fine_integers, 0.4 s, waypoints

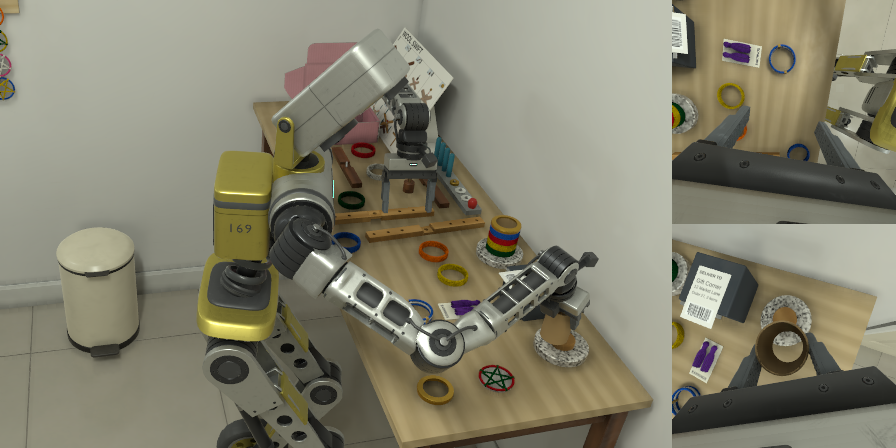R 604 -128 913, 33 36 -87, 72 -69 -1, 58. L 295 133 996, 3 -24 -97, -99 -13 0, 91. Base. Camera 16 -1391 1947, 7 83 -55, 100 -2 8
60416,-12820,91313,-26215,-11174,-6835,5765,29494,13270,99629,22304,-19584,2744,9100,0,0,0

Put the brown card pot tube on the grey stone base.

64865,-8625,90088,-27397,-9139,-7261,5500,28976,22578,95954,23919,-16520,4256,9100,-19,6,-1
